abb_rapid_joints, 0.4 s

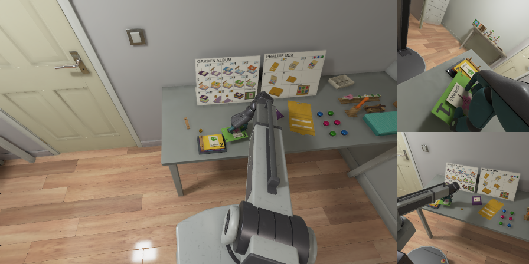R joints 22 76 132 30 -97 -123, 563 -121 48, -1 -1 -100, -16 99 0, 20, tips 17 19 106, 16 77 105, 7 33 70, -8 28 64, -17 31 57. Torso joints 675. Base. Camera 25 161 864, 57 -7 -82, -12 -99 0
MoveAbsJ [22.5,76.1,132.5,30.4,-97.1,-123.4], vmax, fine, tool0;
g_MoveTo 20.4;
Set_thumb [17.1,19.5,106.3];
Set_index [16.4,77.1,105.2];
Set_middle [6.8,32.7,70.1];
Set_ring [-8.2,28.4,64.4];
Set_little [-17.4,30.7,56.9];
Set_torso [675.2];
Set_base [0.0,0.0,0.0];

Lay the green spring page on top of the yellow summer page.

MoveAbsJ [14.6,76.8,84.7,35.1,-90.5,-109.3], vmax, fine, tool0;
g_MoveTo 5.5;
Set_thumb [16.8,28.4,103.3];
Set_index [17.8,67.5,102.2];
Set_middle [6.8,32.3,70.3];
Set_ring [-8.1,28.5,63.5];
Set_little [-16.2,30.8,58.1];
Set_base [-0.1,0.2,0.0];
